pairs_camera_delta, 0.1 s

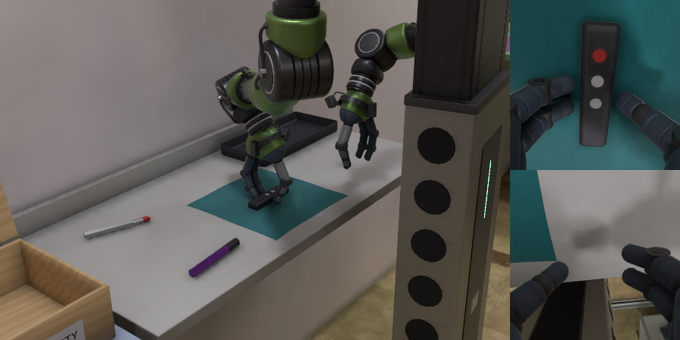R 222 -29 1492, 4 92 40, 66 -32 68, 46, tips 0 -32 146, 12 31 146, -12 31 146. L 27 52 1453, 4 91 40, 76 24 -61, 35, tips 0 27 145, 12 -26 146, -12 -25 146. Base. Camera 642, -3 -92 -40

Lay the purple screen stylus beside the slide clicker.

R: position x=+0 y=+0 z=+0 rotation rx=+0.0 ry=+0.0 rz=+0.1 grip=+1 thumb thumb_x=+0 thumb_y=+0 thumb_z=+0 index index_x=+0 index_y=+0 index_z=+0 middle middle_x=+0 middle_y=+0 middle_z=+0 | L: position x=-6 y=-20 z=-23 rotation rx=+3.5 ry=-0.9 rz=+1.0 grip=-1 thumb thumb_x=+0 thumb_y=-2 thumb_z=+0 index index_x=+0 index_y=+1 index_z=-1 middle middle_x=+0 middle_y=+1 middle_z=+0
